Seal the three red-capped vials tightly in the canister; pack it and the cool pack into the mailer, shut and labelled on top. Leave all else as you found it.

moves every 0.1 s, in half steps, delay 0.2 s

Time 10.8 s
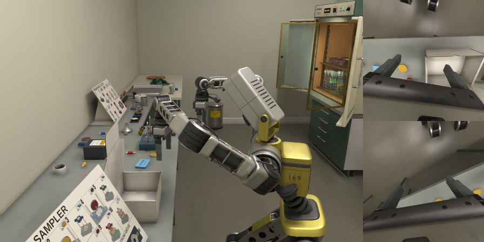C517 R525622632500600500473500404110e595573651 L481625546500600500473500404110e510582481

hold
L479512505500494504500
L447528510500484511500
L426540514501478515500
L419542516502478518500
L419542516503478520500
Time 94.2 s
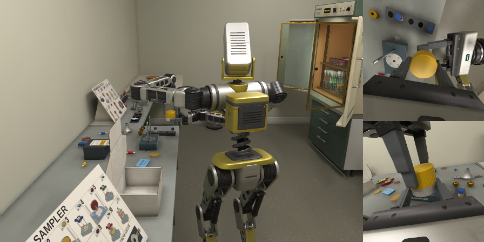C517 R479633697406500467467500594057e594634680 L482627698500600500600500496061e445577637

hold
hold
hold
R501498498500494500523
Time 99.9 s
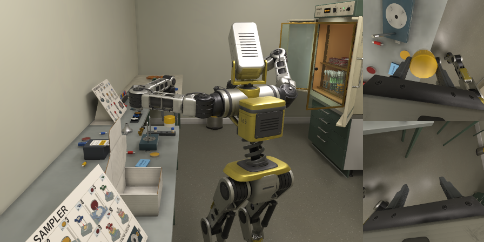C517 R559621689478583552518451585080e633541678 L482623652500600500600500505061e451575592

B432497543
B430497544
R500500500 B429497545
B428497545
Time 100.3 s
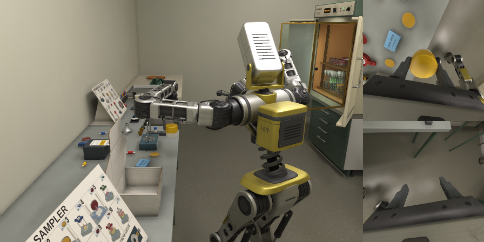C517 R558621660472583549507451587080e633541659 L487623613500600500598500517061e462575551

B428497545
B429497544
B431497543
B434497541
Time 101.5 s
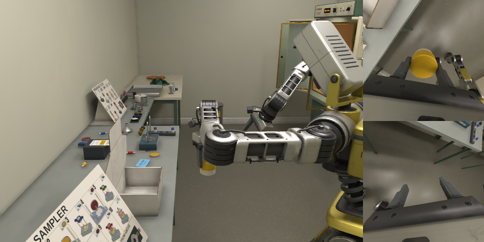C517 R576621581457582536477451584080e647541604 L525623512500600500587500550061e525575443

L499500502 B484500510
B491500506
hold
hold
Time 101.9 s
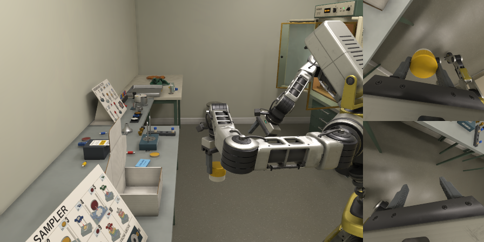C517 R580621573455582534474451583080e651541598 L532623502500600500585500553061e536575431

L499500502
hold
hold
hold
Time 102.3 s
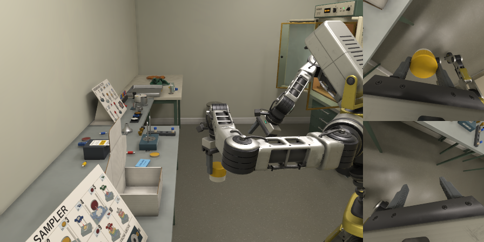C517 R580621573455583534473451583080e651541597 L532623502500600500584500554061e537575431

L500500500500460500500
L500500500500420500500
L500498500500406500500
L500498500500406500500
L500500500500406500500e501494498
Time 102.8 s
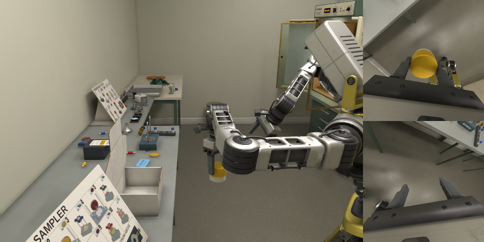C517 R580621573455583534473451583080e651541597 L532623502500600500566500575061e537575431

L500500500500406500500
L500498500500404500500
L500500500500410500500
L500500500500444500500
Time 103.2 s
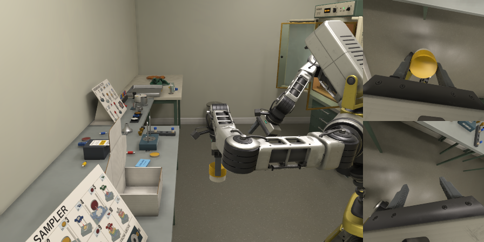C517 R580621573455583534473451583080e651541597 L532623502500600500502500600061e537575431

hold
hold
L500500500500500500500
hold
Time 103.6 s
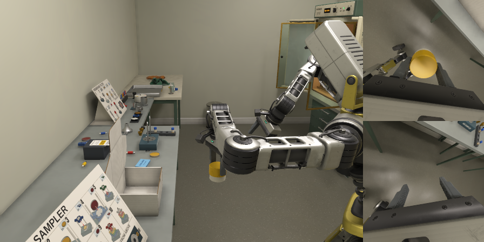C517 R580621573455583534473451583080e651541597 L532623502500600500460500592061e537575430

B501500501
B506500507
B515500518
B526501531
R496502500 L498500499 B537502544
L498500499498498499500 B546502555
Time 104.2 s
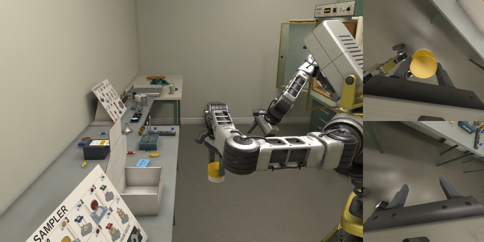C517 R576621572454582533472451582080e646541599 L530622501500600500458500591061e536575429

L496500499 B553503563
L498500499 B558503570
B561504574
R499500497 B562504576
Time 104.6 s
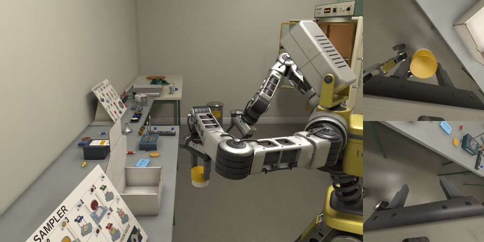C517 R548621570450582526459451577080e612541607 L513622492500600500443500582061e531575422

B561505575
L501500498 B559504571
Le503490497 B554504565
B548503558
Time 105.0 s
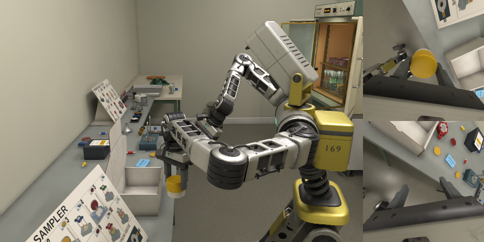C517 R508621557445583514443451566080e563541608 L492623474500600500426501567061e525575410

R502498501 B540502549
L502498501 B530501537
L501498503 B519500524
R504498501 L501498503 B509500511
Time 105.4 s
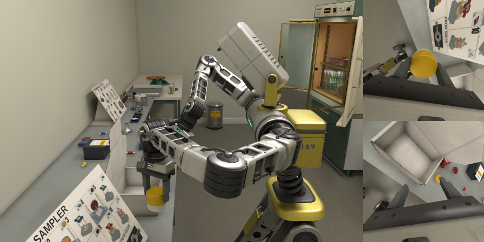C517 R480621542444583504432451554080e525541602 L479623456501600500415501553061e523574400

R503498503 L501498503
hold
hold
hold
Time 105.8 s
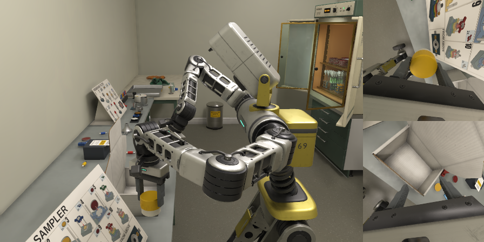C517 R473621537444583501429451551080e516541599 L476623452501600500413501549061e523574397

hold
hold
R492510527485524494530
R482518551470548488500
R478524562465558486500
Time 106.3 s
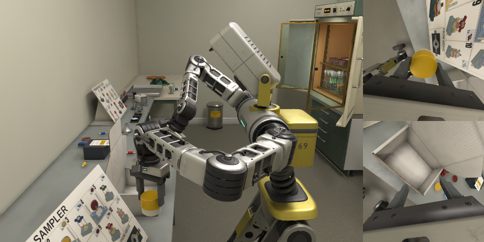C517 R474621538444583501430451551080e516541599 L476623452500600500413501549061e523574398

R479524560465558486500
R479522560466560487500
R479522560468560488500
R479520560471560487500e516548541
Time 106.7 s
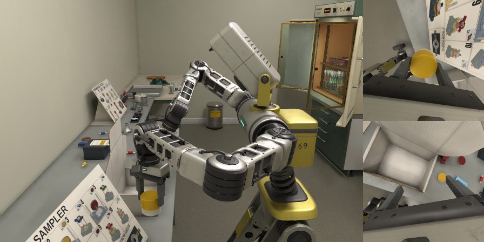C517 R469626549452588501453473584110e519549611 L476623452500600500413500549061e523574398

R479522560473562487500e516542536
R480522563475562486500
R481522561477562487500
R479522560479564488500
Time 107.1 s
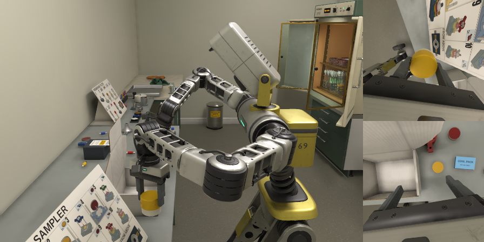C517 R465630563462592500495497600110e523558620 L476623452500600500413500549061e523574398

R479522560480564486500
R481520561482564486500
R479520559484566487500e499510502
R479520559484566485500e496508499
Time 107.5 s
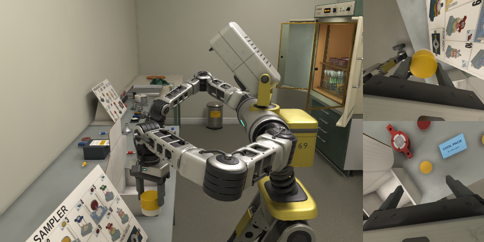C517 R460635576472596501542512590110e526563623 L476623452500600500413501549061e523574398

R479520560486566486500e493510497
R481522561488566487500e491514496
R479522559490566487500e483510489
R479522559492566486500e480512486
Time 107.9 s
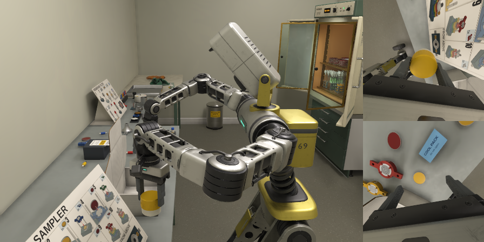C517 R456640589483599500581514557110e525566624 L476623452500600500413500549061e523574398

R479520560495566485500
R481520561497566486500
R480518557498562489500
R489512534498538493500
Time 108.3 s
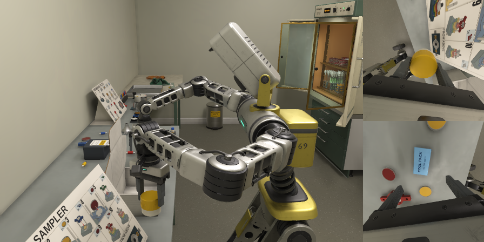C517 R451645602494600500599506509110e521569621 L476623452500600500413501549061e523574398

R496504511501514498500
hold
hold
R500538500500498500470
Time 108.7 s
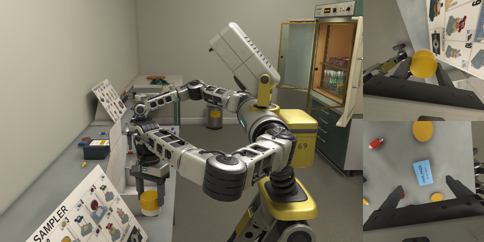C517 R449647610500600500598500479110e517572618 L476623452500600500413501549061e523574398

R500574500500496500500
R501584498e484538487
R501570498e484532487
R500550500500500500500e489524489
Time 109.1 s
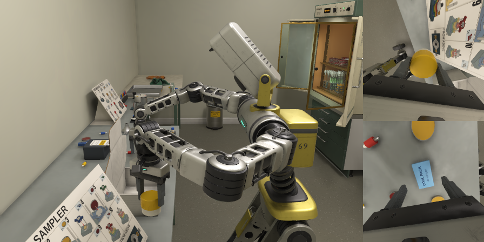C517 R449655610500600500598500480079e516576617 L476623452500600500413500549061e523574398

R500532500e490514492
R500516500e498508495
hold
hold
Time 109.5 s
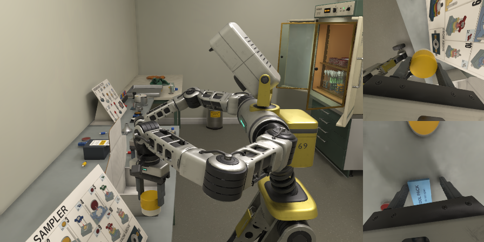C517 R449667609500600500598500481080e514581615 L476623452500600500413501549061e523574398

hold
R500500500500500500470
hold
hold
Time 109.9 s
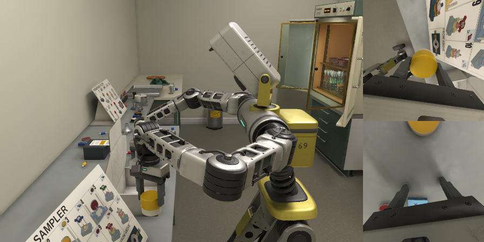C517 R449667609500600500598500481080e514581615 L476623452500600500413501549061e523574398

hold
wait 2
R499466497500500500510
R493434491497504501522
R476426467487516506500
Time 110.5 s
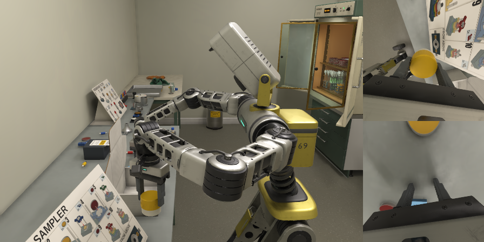C517 R449667609500600500598500481050e514581615 L476623452500600500413501549061e523574398

R458438443477528510500
R445446427470534510500e483488478
R445450427469534509500
R464468454481522505500
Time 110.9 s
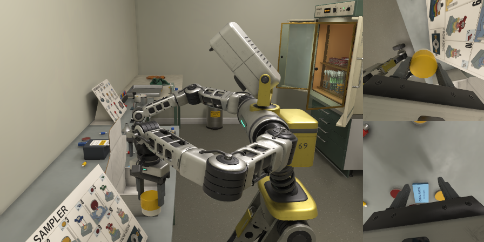C517 R444653603495600491595502470072e514576615 L476623452500600500413501549061e523574398

R487490484
R498500499497500501500
hold
R502502501
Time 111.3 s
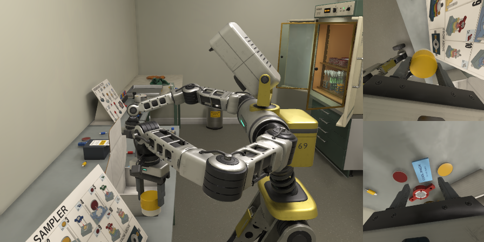C517 R436646593489597479589500454072e512575612 L476623452500600500413501549061e523574398

R501508498
R499538497
R496570494500498500500
R497582492
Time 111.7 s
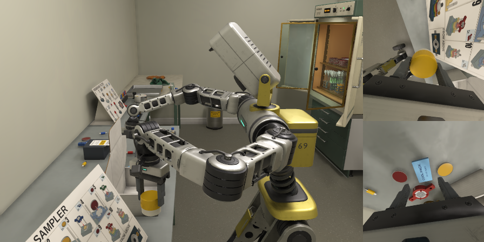C517 R436647593488597478589500455072e512576612 L476623452500600500413501549061e523574398

R496570494
R497550497
R499532497
R499516497
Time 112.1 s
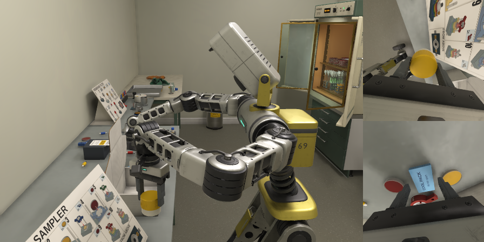C517 R435662591489597477589500455072e509585608 L476623452500600500413501549061e523574398

R500504500
hold
R501500503500500500478
R500500500
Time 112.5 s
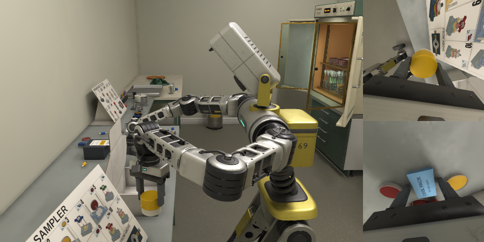C517 R435667591489597477589500455072e509588607 L476623452500600500413501549061e523574398

hold
hold
hold
hold
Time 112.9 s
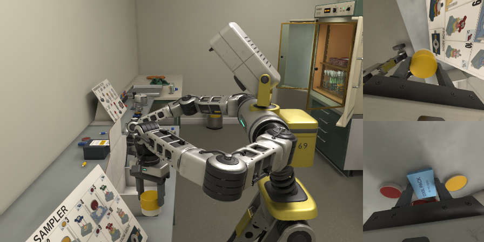C517 R435667591489597477590500455054e509588607 L476623452500600500413501549061e523574398

R500466500e500474506
R503430499e506454517
R510404495e518438526
R526400489500498500500
R555412474501494498500
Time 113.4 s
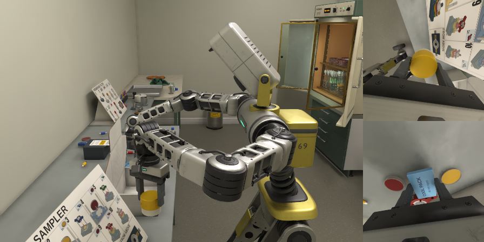C517 R435657591489597478589500455054e509583609 L476623452500600500413501549061e523574398

R582430461501490498500
R594442451500488500500e560454549
R598446441500486500500e554460538
R594452429501482498500e540468524
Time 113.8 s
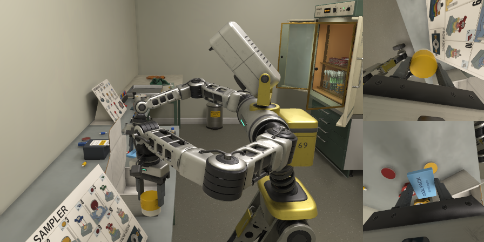C517 R449639584490597478592501460054e518570619 L476623452501600500413501549061e523573398

R585456419501480498500e521472508
R571464405499478497500e499476491
R556474395499474497500e478478474
R526492388498472499500e450482451
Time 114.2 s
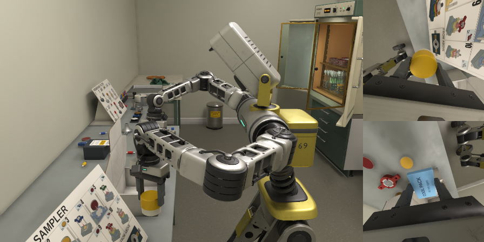C517 R468629569492597477596501472054e528562625 L476623452500600500413501549061e523574398

R493508386498472499500e432488431
R455528399498476499500
R435540419498482499500
R453530454497490501500
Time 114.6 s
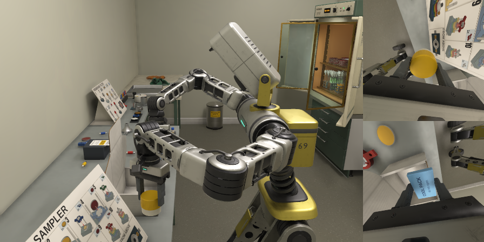C517 R471628545498597476600500492054e518558615 L476623452500600500413500549061e523574398

R482510486499496502500
hold
hold
R498500499
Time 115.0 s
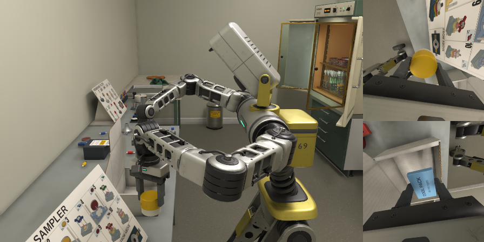C517 R463633537500597475600500499054e508562603 L476623452500600500413501549061e523574398

hold
R500500500
R489512502
R470534501
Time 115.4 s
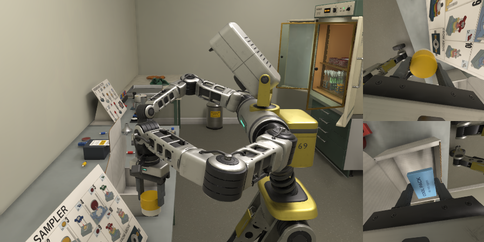C517 R463633537500597475600500499054e508562603 L476623452500600500413501549061e523574398

R463556501
R474570501e483538483
R489576500e488534487
R498578499e491534490
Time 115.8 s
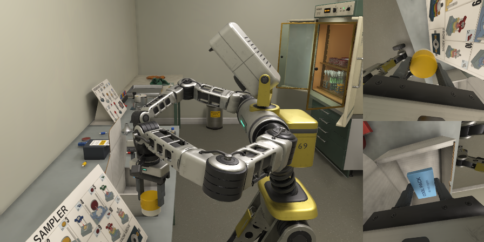C517 R457642537500597475600499499054e506567601 L476623452500600500413501549061e523574398

R500576500e491540490
R499570502e493538491
R500556500e495532492
R500536500e498518495
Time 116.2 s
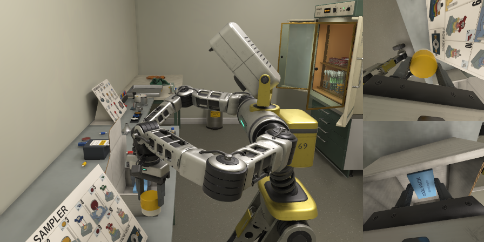C517 R456659537500597475600500499054e503575598 L476623452500600500413501549061e523574398

R502520501
R500506500
R500502500500500500515
hold
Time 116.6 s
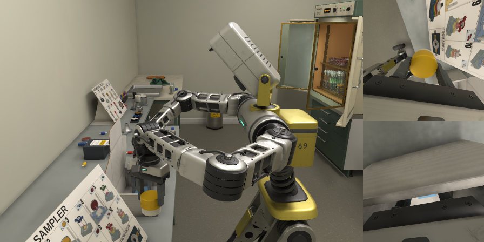C517 R457666537500597475600500499054e502580596 L476623452500600500413501549061e523574398

hold
hold
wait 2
R500464500 L488502547500490500500
R500428500 L477504594500478500500
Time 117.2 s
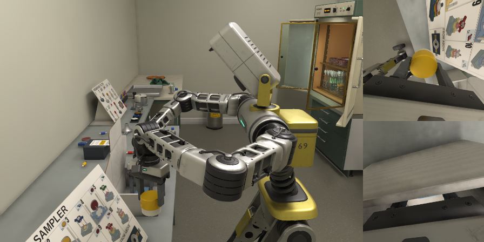C517 R457666537500597475600500499069e502580596 L476623452500600500413501549061e523574398

R501402503e511442515 L471506613500474500500
R508392501 L472506611499474502500
R526390499 L473506610501474503500e439494590
R541404499 L474506612502474501500e449490592
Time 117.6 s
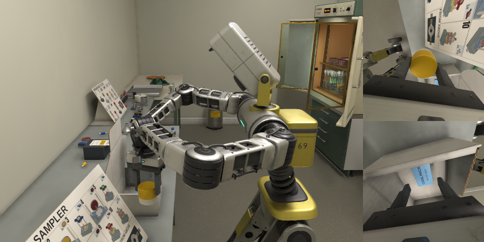C517 R457650537499597475600500499069e504573599 L471624471501600499407501536061e512573408

R530442499 L474506612502474501500
R511480500 L473506610499474502500
L471506609500474500500
L473506603502474501500
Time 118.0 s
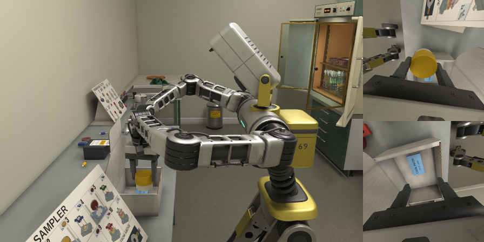C517 R463633537499597475600500499069e508563603 L466625495500600500401500517061e500572429

L484502564501484503500
L494500521
R501500498
hold
